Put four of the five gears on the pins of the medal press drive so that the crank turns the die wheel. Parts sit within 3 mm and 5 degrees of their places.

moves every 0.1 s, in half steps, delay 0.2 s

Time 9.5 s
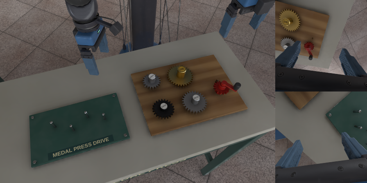C559 R465633351508599488479490403094e467591436 L571612364500600500594500533094e570579440

hold
R510498499498500498500 L508500498498498500500
R526496496494502496500 L522500495498496500500
R552496495489506489500 L534498494496492500500
R579496493483508483500 L545498493494490500500
R597496494481510477500 L548500493494490500500
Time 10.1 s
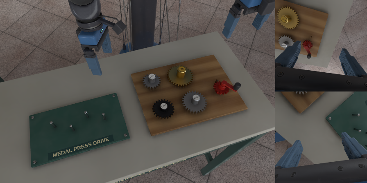C559 R472632350512598484477487404094e468591438 L575612363500600498593501536094e572579440

R605496494482512473470 L548500493494490500500
R606500498484514471500 L548498493494488500500
R604502502486514469500 L546498495494488500500
R600504504488514467500 L546498495494490498500
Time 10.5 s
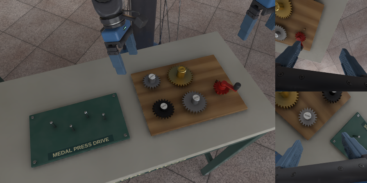C559 R494632349527591469465480409090e469592446 L586612361500600494590502544094e576579440

R596504508492514465500 L548498497494490498500
R591506511494514466500 L548498499494490500500
R589508513496514466500 L548498499494490500500
R583510515498514466500 L544498501496490498500
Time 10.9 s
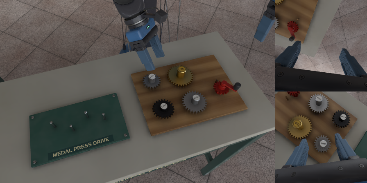C559 R516633351545580459451484415064e468592452 L597612360502599489586504551094e580579441

R573510514500512468500 L538498500496492498500
R557508513502510474500 L526498500496494498500
R537508510503506482500
R520504505503504490500 L500500502500500500500
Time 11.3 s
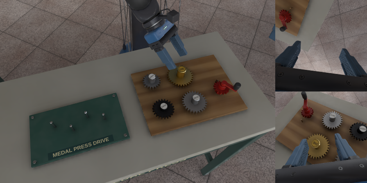C559 R532635354557568454440497420064e467592454 L605611360504599486583505556094e583579441

R508500502500502496500
R502500500
hold
R500500500500500500484
